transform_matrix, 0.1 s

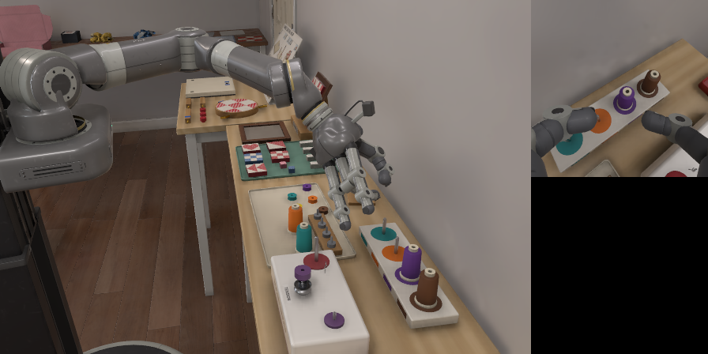R 663 -296 1042, 50 -53 -68, -73 -69 0, 46, tips 0 -36 158, 30 124 158, 0 34 160, -30 122 159. Base. Camera 240 -997 1485, 23 86 -46, 96 -28 -4
matrix: 0.468 -0.728 0.501 0.663 -0.496 -0.686 -0.533 -0.296 0.732 0.001 -0.681 1.042; gripper: 0.046; thumb: 0.000 -0.036 0.158; index: 0.030 0.124 0.158; middle: 0.000 0.034 0.160; ring: -0.030 0.122 0.159
base: 0.000 0.000 0.000

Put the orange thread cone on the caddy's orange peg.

matrix: 0.488 -0.698 0.524 0.637 -0.478 -0.716 -0.508 -0.252 0.730 -0.003 -0.683 1.036; ring: -0.030 0.125 0.157
